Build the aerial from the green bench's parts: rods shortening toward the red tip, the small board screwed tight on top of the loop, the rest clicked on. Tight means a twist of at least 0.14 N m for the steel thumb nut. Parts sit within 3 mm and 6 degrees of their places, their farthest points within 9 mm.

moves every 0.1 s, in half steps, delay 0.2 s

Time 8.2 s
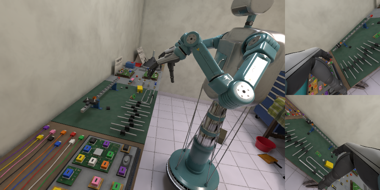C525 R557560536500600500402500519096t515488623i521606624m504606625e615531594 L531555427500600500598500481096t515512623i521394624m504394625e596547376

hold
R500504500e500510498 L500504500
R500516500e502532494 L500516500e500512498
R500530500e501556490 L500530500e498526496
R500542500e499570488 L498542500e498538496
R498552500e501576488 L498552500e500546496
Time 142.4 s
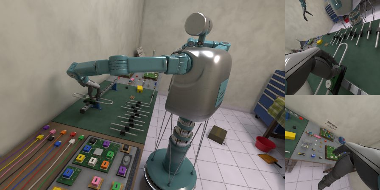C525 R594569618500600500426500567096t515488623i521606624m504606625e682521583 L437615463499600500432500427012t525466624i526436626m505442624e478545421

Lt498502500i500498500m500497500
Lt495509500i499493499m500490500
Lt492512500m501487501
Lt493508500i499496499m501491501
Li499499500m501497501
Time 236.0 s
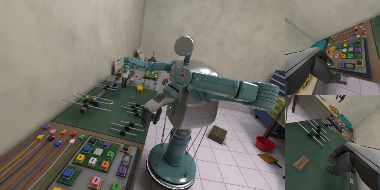C525 R481620533500600500480500402017t515531624i524563626m507563626e531591606 L519586373500600500584500554021t515478624i515428625m507457574e611541367

R545512398
R546514400
R546514400
R545514398
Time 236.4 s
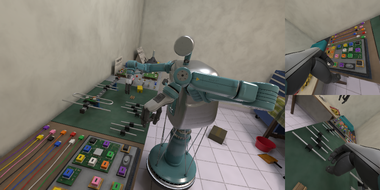C525 R491623512500600500480500402017t515531624i524563626m507563626e524594597 L519586373500600500584500554021t515478624i515428625m507457574e611541367

R543514399
R545514398500500500500
R546514400
R544512400
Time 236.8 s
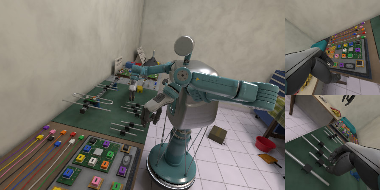C525 R500626490500600500480500402017t515531624i524563626m507563626e517599581 L519586373500600500584500554021t515478624i515428625m507457574e611541367

R541512408
R535514421t500497500i500502500m500502500
R524522449t500495500i500505500m500505500
R512526474t500495500
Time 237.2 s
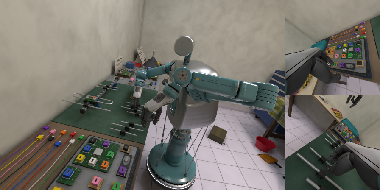C525 R508628473500600501479501402017t515531624i524563626m507563626e514601568 L519587373500600500584500554021t515478624i515428625m507457574e611541367

R504520492
R502508499
hold
hold
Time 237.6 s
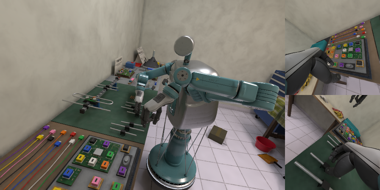C525 R510632468500600500479500402027t515526624i524568626m507568626e514604561 L519587373500600500584500554021t515478624i515428625m507457574e611541367

hold
R498512501500502500500
R498524501
R498530501500502500500
R498526501
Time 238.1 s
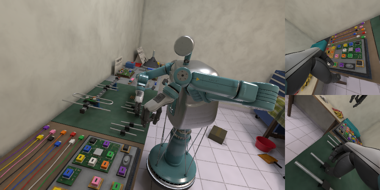C525 R510634468500600500479500402027t515526624i524568626m507568626e515605561 L519587373500600500584500554021t515478624i515428625m507457574e611541367

R500516500
hold
hold
Rt500503500i500496500m500496500
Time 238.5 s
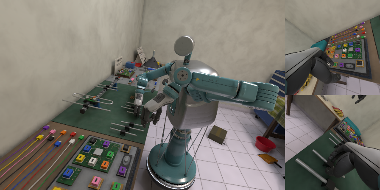C525 R510638468500600500478500402027t515526624i524568626m507568626e516607562 L519586373500600500584500554021t515478624i515428625m507457574e611541367

Rt500506500i500494500m500494500
Ri499494500m500494500
Rt500505500i499494500m500494500
Rt500502500i500494499m500494499
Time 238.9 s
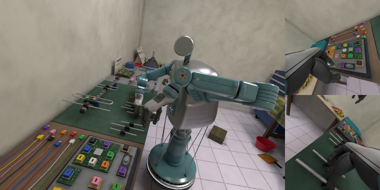C525 R510638468500600500478500402019t515530624i524563626m507563626e516607562 L519587373500600500584500554021t515478624i515428625m507457574e611541367

Rt501504499i500497499m500497499
Rt502514496i499495498m499495497
Rt503523492i498492497m499491495
R500498500t503524491i498489496m499490495
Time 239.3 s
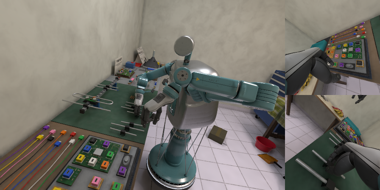C525 R510638468500600500478500402014t515531625i524560626m507560626e516607562 L519587373500600500584500554021t515478624i515428625m507457574e611541367

R499482503i498488496m499489495
R496462506t502523492
R481448524
R466444547
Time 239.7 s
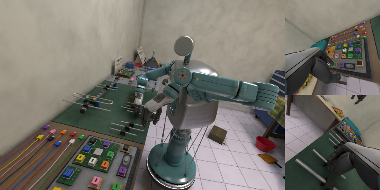C525 R510636468499600500478500402012t515533624i524560626m506560625e516606562 L519587373500600500584500554021t515478624i515428625m507457574e611541367

R453444564
R447448575
R444450578e502460563
R444450578e505460560
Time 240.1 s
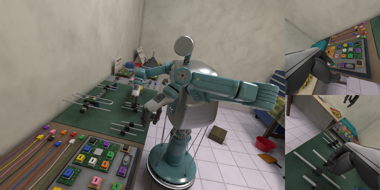C525 R501623481499600500478500402012t515533624i524560626m506560625e514598572 L519587373500600500584500554021t515478624i515428625m507457574e611541367

R444450578
R442454579
R441460582
R440466584
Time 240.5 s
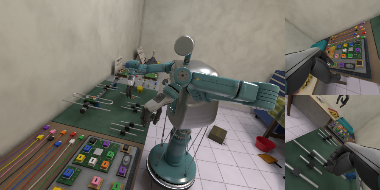C525 R489613497499600500478500402012t515533624i524560626m506560625e515591584 L519587373500600500584500554021t515478624i515428625m507457574e611541367

R440474584
R438482585500498500500
R437490588
R437498588
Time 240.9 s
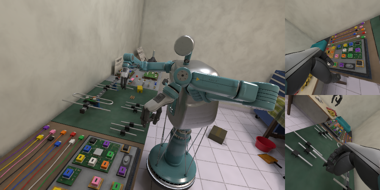C525 R477607515500600500479500402012t515533624i524560626m506560625e518587591 L519587373500600500584500554021t515478624i515428625m507457574e611541367

R437506588
R437510588
R437512588
R440514586
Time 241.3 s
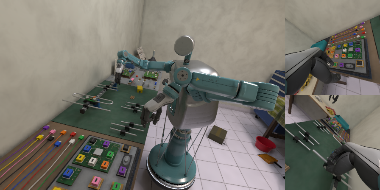C525 R463608533500600499479499402012t515533624i524560626m506560625e520585595 L519587373500600500584500554021t515478624i515428625m507457574e611541367

R444514578
R452514565
R469520542503500501500
R484524521t501523491i498487495
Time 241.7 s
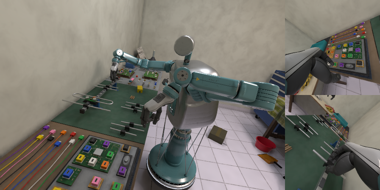C525 R452611549500600499479499402012t515533624i524560626m506560625e518583593 L519586373500600500584500554021t515478624i515428625m507457574e611541367

R494520507
R499508503
hold
hold
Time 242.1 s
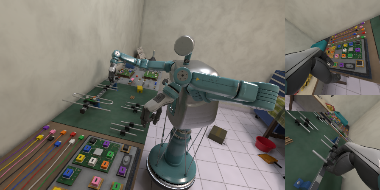C525 R450614552500600500479500402012t514533624i524559625m506560625e518584592 L519587373500600500584500554021t515478624i515428625m507457574e611541367

hold
R500504496
R500508494500502500500
R500512494502504499500
R501516497
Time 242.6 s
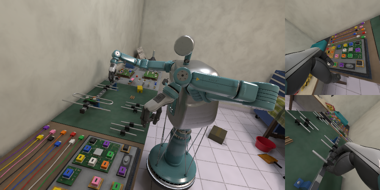C525 R450615552499600500479500402012t514533624i524559625m506560625e518584592 L519587373500600500584500554021t515478624i515428625m507457574e611541367

R500520500e504504505
R500520500e504504505
R500512500
Rt502518494i498491497m500492497
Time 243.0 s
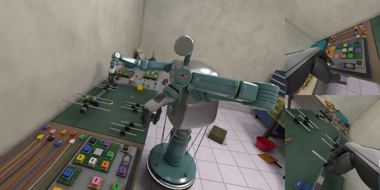C525 R450618551500600501477501403012t514533624i524559625m506560625e519585593 L519587373500600500584500554021t515478624i515428625m507457574e611541367

Rt501506498i499497499m500497499
Rt500499500i500501500m500501500
Ri500502500
Rt500499500i500503500m500502500
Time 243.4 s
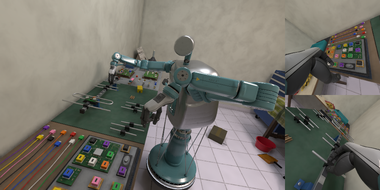C525 R450619551500600501477501403014t513531624i524560625m506560626e519585593 L519586373500600500584500554021t515478624i515428625m507457574e611541367

Rt501498500i500503500m500503500
Rt501496500i500504500m500504500
Ri501504500m500504500
Rt500497500i501504500m499504500
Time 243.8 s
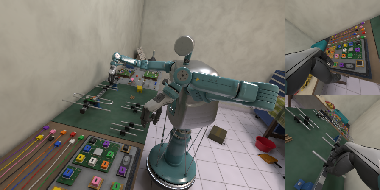C525 R450619551500600501478501403018t513529624i524562625m506563625e519585593 L519587373500600500584500554021t515478624i515428625m507457574e611541367

hold
R500500500t500498500
R500484500i500499501
R498470501t502505500i499499500m501499500
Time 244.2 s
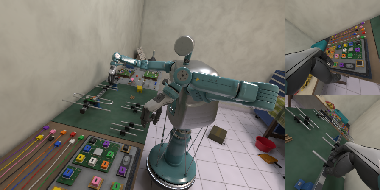C525 R450619551500600501478501403025t514527624i525566625m505567625e519585593 L519587373500600500584500554021t515478624i515428625m507457574e611541367

R501472508498498501500t502514497i498495498m501494498
R504490516498496501500t503522494i498491497m501490497
R503500518498496501500t500500501i500497501m501497501
R501506515t499494503m500499502
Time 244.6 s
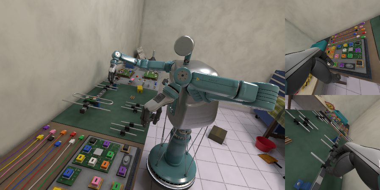C525 R450615552500600501478501402018t515531624i524564625m506565625e518583593 L519587373500600500584500554021t515478624i515428625m507457574e611541367

R501516508500498500500t499491503i501504501m500502501
R501524504t501507498i500496499m500495498
R500530500t500499500i500499500m500499500
R501536502t500498501i500499501
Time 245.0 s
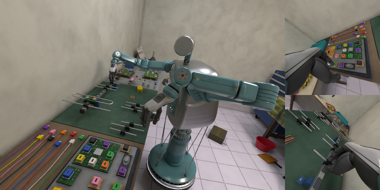C525 R450616555499600500480499402012t515534624i524561625m506561625e519584594 L519586373500600500584500554021t515478624i515428625m507457574e611541367

R500536506
R501534508i501503502m500503502
R501518508i501504502m500504502
R501502508505500496500t500498500i501507502m500506502
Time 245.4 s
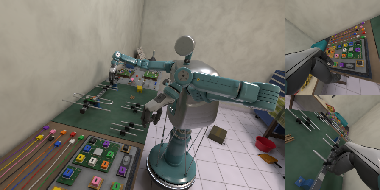C525 R450617554498600498481497402009t515533625i523557624m506558624e519585594 L519587372500600500584500554021t515478624i515428625m507457574e611541367

R500486506i501507502m500506502
R501476502m500504501
R502476499i500501500m500501500
Ri500498499m500498499
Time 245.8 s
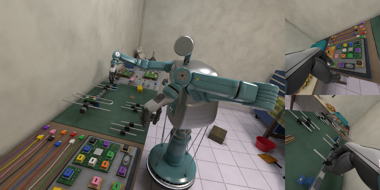C525 R450615555500600499480499402017t515532625i524564626m506564626e519583594 L519587373500600500584500554021t515478624i515428625m507457574e611541367

hold
hold
hold
R514500486
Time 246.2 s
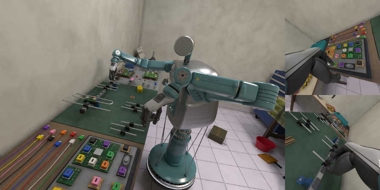C525 R451613555499600500480500402016t515531625i524563626m506563626e519583594 L519586373500600500584500554021t515478624i515428625m507457574e611541367

R530500472
R552502455e524516530
R566506441t500497500i500502500m500502500e529518532
R577510433t500494500i500505500m500505500
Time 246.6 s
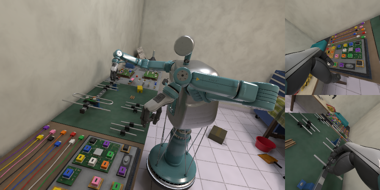C525 R455612551499600500480500402016t515531625i524563626m506563626e520584595 L519586373500600500584500554021t515478624i515428625m507457574e611541367

R580514430t500495500
R580520430
R580524428
R580526428
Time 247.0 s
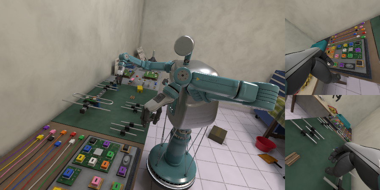C525 R473615535499600500480500402026t515526625i524567626m506567626e527589602 L519586373500600500584500554021t515478624i515428625m507457574e611541367

R580526430
R579528430
R579528430
R578528428
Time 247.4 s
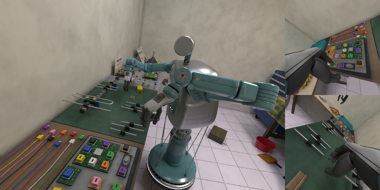C525 R489621521499600500480500402027t515526625i524568626m506568626e529594602 L519586373500600500584500554021t515478624i515428625m507457574e611541367

R579528430
R573526437
R561526445
R540528464e494518479
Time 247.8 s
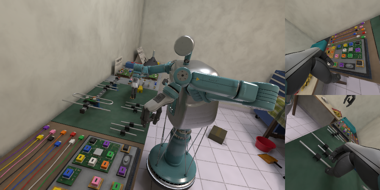C525 R503626508499600500480500402027t515526625i524568626m506568626e528598598 L519587373500600500584500554021t515478624i515428625m507457574e611541367

R522530483
R507520495
hold
hold
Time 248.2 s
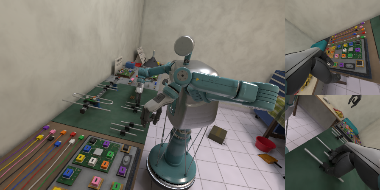C525 R511632501499600500480500402027t515526625i524568626m506568626e527603593 L519587373500600500584500554021t515478624i515428625m507457574e611541367

R498500501502500499500
hold
R500500500
hold
hold
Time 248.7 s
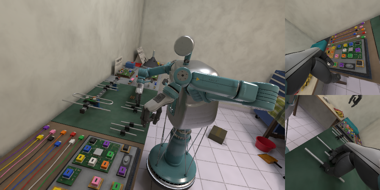C525 R511632501500600501480501402027t515526625i524568626m506568626e527603593 L519587373500600500584500554021t515478624i515428625m507457574e611541367

R500512500
R500524500497500499500
R500530500
R500528500
R500516500
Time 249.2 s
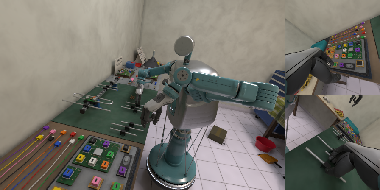C525 R511634501500600500480500402027t515526625i524568626m506568626e528604593 L519587373500600500584500554021t515478624i515428625m507457574e611541367

hold
R500500500
R500500500t500504500i500496500m500497500
Rt500506500i500494500m500494500
Rt500506500i500494500
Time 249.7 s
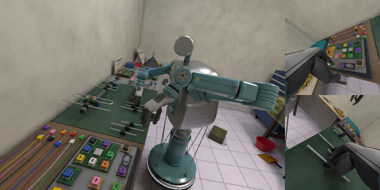C525 R511638501500600500480500402027t515526625i524568626m506568626e529606594 L519586373500600500584500554021t515478624i515428625m507457574e611541367

Rt500505500i500494500m500494500
Rt500500499i500494500m500494500
Rt500505499i499497499m500498499
Rt501515496i498494498m500495497
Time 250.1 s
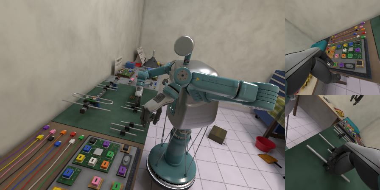C525 R511638501500600500480500402016t515531625i524562626m506562626e529606594 L519587373500600500584500554021t515478624i515428625m507457574e611541367

Rt503524492i498492496m499492495
R500498500t503525491i498489496m499490495
R494484500i498488496m499488495
R484470502
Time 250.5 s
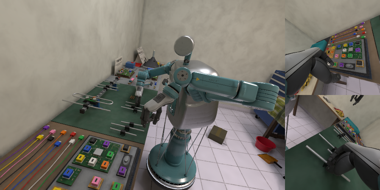C525 R511638501500600500480500402013t515533624i524560626m506561625e529606594 L519587373500600500584500554021t515478624i515428625m507457574e611541367

R459462505i498487495
R434462507m500489495
R414458509
R405456510
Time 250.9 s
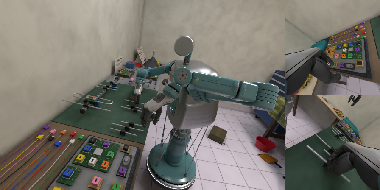C525 R507633502500600500480500402012t515533624i524560626m506560625e527603593 L519586373500600500584500554021t515478624i515428625m507457574e611541367

R404456510
R404456510501500502500
R404456510
R403456508
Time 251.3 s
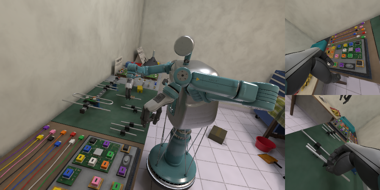C525 R486623504501600500481500402012t515533624i524559625m507560625e519595588 L519587373500600500584500554021t515478624i515428625m507457574e611541367

R404458510
R402460511
R400470512
R397482510
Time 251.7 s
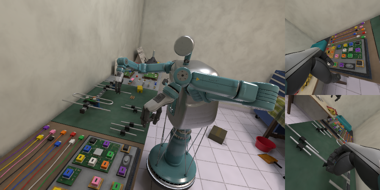C525 R466614506500600500481500402012t515533624i524559625m507560625e512588578 L519587373500600500584500554021t515478624i515428625m507457574e611541367

R407492509
R424502507
R451516505
R474524505
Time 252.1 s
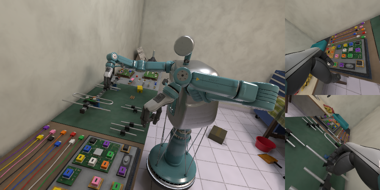C525 R448611508501600500481500402012t515533624i524559625m507560625e508581567 L519587373500600500584500554021t515478624i515428625m507457574e611541367

R489518504501502502500
R496508501
hold
hold
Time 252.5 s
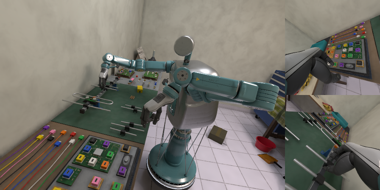C525 R441614509500600500480500402012t515533624i524559625m507560625e506578561 L519587373500600500584500554021t515478624i515428625m507457574e611541367

hold
R502504499500502500500
R501508497498504501500
R501514497498504501500
R500516500
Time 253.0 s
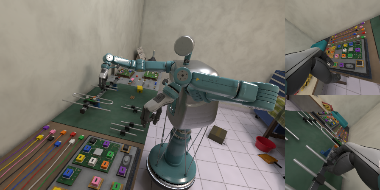C525 R441615509499600499479499402012t515533624i524559625m507560625e507579561 L519587373500600500584500554021t515478624i515428625m507457574e611541367

R500520500500502500500
R500518500
R500512500
Rt503519493i498492497m499492496
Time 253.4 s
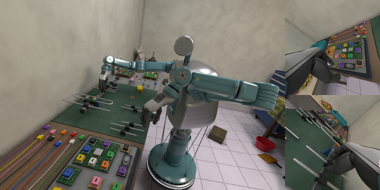C525 R441618508499600499477499403012t515533624i524559625m507560625e507582562 L519587373500600500584500554021t515478624i515428625m507457574e611541367

Rt501506498i499497499m500497499
R500502500t500499500i500501500m500501500
Rt500498500m500501500
Rt500498500i500501500m500502500
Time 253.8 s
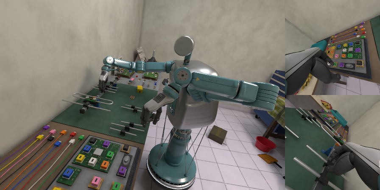C525 R441619508499600499477499403014t515532624i524561626m507561626e507582562 L519587373500600500584500554021t515478624i515428625m507457574e611541367

Rt500498500i500502500m500502500
Rt500495500i500504499m500504499
Ri500504499
Rt500495500i500502500m500502500
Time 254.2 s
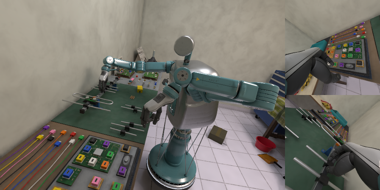C525 R441619508499600499477499403019t515530624i524563625m507564625e507582562 L519587373500600500584500554021t515478624i515428625m507457574e611541367

hold
R500498500t500497500
R500486500t501497501
R501472502t501501501i500497500m500497500
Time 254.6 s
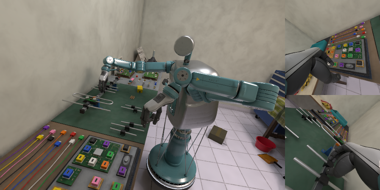C525 R441619508499600499477499403025t515526624i524565625m507566625e507582562 L519587373500600500584500554021t515478624i515428625m507457574e611541367

R501476508500498500500t500505500i500495500m500495500
R503490514500496500500t500506500m500495500
R502500516500496500500t500506500e500494513
R503504514501496502500t500501500
